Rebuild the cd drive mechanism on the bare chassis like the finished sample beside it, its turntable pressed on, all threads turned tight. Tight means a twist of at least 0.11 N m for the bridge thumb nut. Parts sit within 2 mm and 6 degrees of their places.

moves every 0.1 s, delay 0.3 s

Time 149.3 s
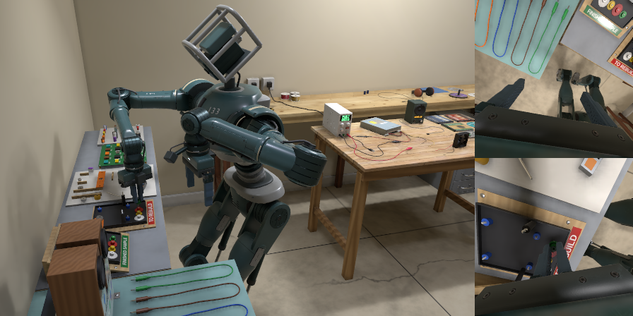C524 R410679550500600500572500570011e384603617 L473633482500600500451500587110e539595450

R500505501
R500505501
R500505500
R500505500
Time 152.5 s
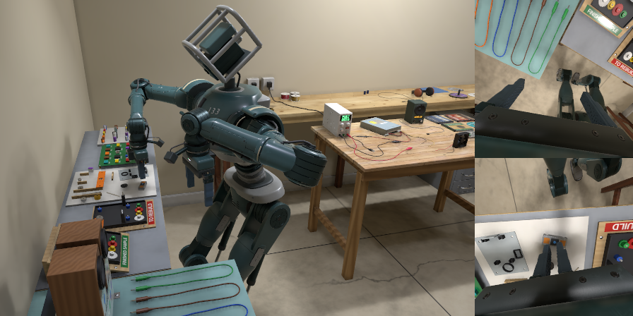C524 R405676593500600500533500406012e395605664 L473633482500600500451500587110e539595450

R496499529501538500500
R497500529500538500500
R497500528500539500500
R496499528500539500500
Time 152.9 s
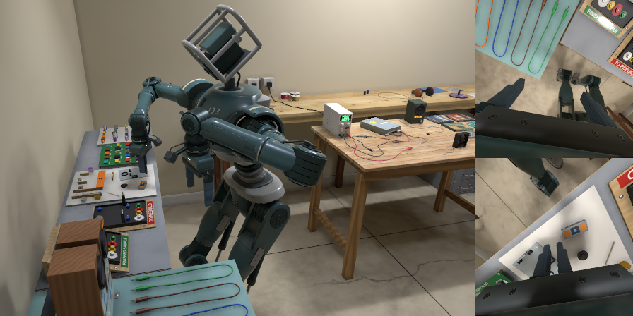C524 R403675605500600500475500403012e405606677 L473633482500600500451500587110e539595450

R496500528500538500500
R497502528500537500500
R498506523500530500500
R498510513500517500500
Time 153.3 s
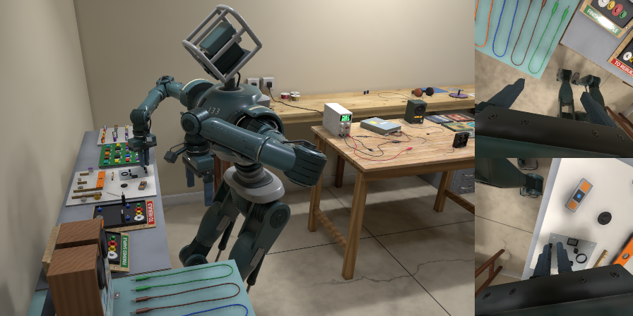C524 R402675618500600500426500433012e418607688 L473633482500600500451500587110e539595450

R499510505501507499500
R500506501
R500502500500500500500
hold
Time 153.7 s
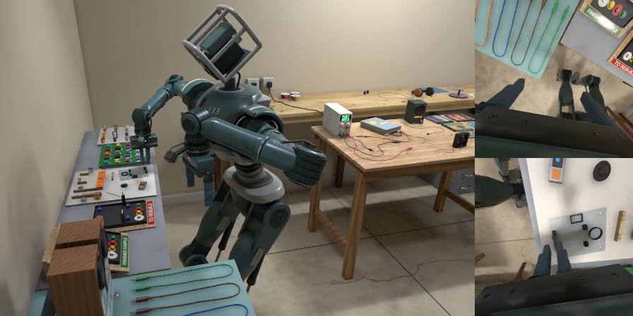C524 R401678626500600500406500465012e428607694 L473633482500600500451500587110e539595450

hold
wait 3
R501506500
R501513500500501500500
R500514500
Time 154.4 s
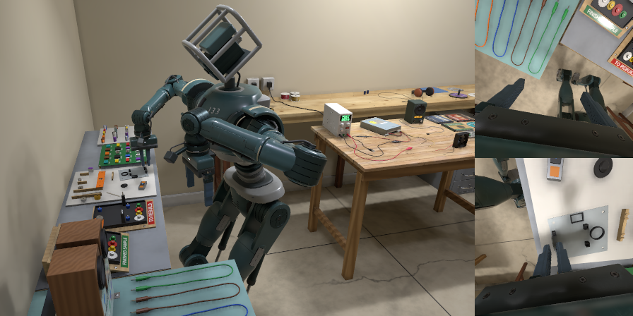C524 R401679626500600500406500465012e428607694 L473633482500600500451500587110e539595450

R500512500
R500508500
R500504500
R500502500
